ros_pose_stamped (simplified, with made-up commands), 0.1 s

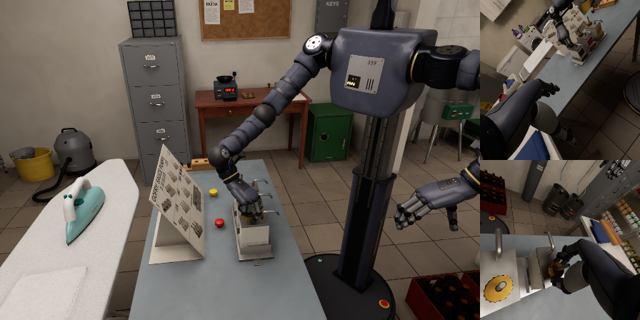R 560 -91 155, 1 1 -100, -25 97 1, 25, tips 15 25 124, 25 66 126, 6 65 125, -10 43 56, -22 42 51. L 419 380 327, 0 0 -100, -57 82 0, 96, tips 15 12 123, 21 -106 124, 4 -106 125, -13 -107 122, -28 -104 102. Base. Camera 1128 551 807, -57 -68 -46, -76 65 -2
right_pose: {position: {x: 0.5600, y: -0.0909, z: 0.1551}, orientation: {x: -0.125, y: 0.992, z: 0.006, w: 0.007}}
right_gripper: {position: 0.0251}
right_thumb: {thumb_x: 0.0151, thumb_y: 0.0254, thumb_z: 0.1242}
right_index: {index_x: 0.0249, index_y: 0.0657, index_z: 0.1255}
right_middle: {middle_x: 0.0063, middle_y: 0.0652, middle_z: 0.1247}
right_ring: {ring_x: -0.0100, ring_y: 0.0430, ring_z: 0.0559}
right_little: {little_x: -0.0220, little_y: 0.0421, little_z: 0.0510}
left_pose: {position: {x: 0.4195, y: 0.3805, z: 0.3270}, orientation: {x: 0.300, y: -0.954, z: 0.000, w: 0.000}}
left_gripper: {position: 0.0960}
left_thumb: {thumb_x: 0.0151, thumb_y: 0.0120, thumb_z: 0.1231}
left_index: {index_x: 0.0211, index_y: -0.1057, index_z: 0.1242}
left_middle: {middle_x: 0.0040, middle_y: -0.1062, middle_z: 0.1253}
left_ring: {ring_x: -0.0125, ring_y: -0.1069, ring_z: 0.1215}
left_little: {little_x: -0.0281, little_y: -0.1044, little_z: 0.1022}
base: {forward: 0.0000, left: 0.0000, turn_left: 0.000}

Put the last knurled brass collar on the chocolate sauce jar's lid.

right_pose: {position: {x: 0.5604, y: -0.0906, z: 0.1540}, orientation: {x: -0.025, y: 1.000, z: 0.010, w: 0.011}}
right_gripper: {position: 0.0103}
right_thumb: {thumb_x: 0.0191, thumb_y: 0.0536, thumb_z: 0.1150}
right_index: {index_x: 0.0218, index_y: 0.0490, index_z: 0.1198}
right_middle: {middle_x: 0.0062, middle_y: 0.0539, middle_z: 0.1198}
right_ring: {ring_x: -0.0101, ring_y: 0.0433, ring_z: 0.0557}
right_little: {little_x: -0.0214, little_y: 0.0413, little_z: 0.0509}
left_pose: {position: {x: 0.4197, y: 0.3805, z: 0.3269}, orientation: {x: 0.300, y: -0.954, z: 0.000, w: 0.001}}
